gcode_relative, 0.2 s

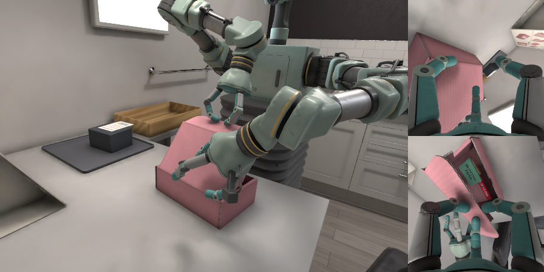R 450 49 194, 36 -3 -93, -39 90 -18, 24, tips 0 -20 132, 17 10 133, -18 10 132. L 622 101 131, 0 -73 -68, 94 -24 25, 81, tips 0 48 147, 42 -24 147, -42 -24 147. Base. Camera 978 379 381, -76 -56 -34, -61 79 5

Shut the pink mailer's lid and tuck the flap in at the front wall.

T1 G91 G1 X0.0 Y0.0 Z0.0 A0.0 B0.0 C0.0 S23.6
T2 G91 G1 X2.0 Y-30.7 Z-7.3 A-0.1 B1.2 C-4.3 S85.9
T2 M100 (thumb) 0.0 1.1 0.2
T2 M100 (index) 1.4 -0.5 0.2
T2 M100 (middle) -1.4 -0.9 0.2
